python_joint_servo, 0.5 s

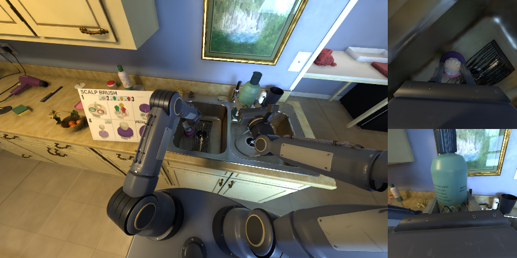R joints 5 8 16 135 -6 -47 162, 505 -126 1223, 96 29 0, 29 -96 0, 60. L joints -16 68 -14 76 -38 36 -95, 607 148 830, 22 21 -95, 71 -71 0, 41. Torso joints 580. Base. Head 10 53. Camera 47 12 1586, 59 10 -80, 17 -99 0
right.servo_j([0.085, 0.144, 0.286, 2.363, -0.100, -0.828, 2.827])
right.gripper.move(0.060)
left.servo_j([-0.278, 1.186, -0.244, 1.325, -0.671, 0.620, -1.651])
left.gripper.move(0.041)
torso.move(0.580)
base.move(0.000, 0.000, 0.000)
head.move(0.173, 0.923)

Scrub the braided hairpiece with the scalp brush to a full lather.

right.gripper.move(0.050)
left.servo_j([-0.264, 1.216, -0.118, 1.154, -0.703, 0.720, -1.917])
left.gripper.move(0.030)
head.move(0.174, 0.922)
